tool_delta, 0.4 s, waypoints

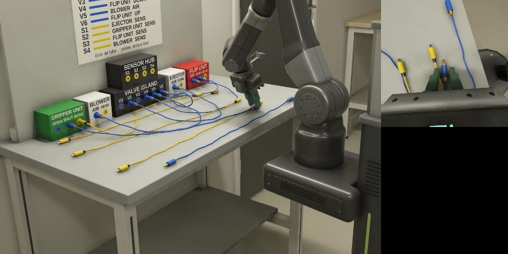R 206 563 1754, 31 91 26, 64 0 -77, 22. Base. Camera 589, -1 35 94, 100 4 0

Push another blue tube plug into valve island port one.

R496500510500500500500
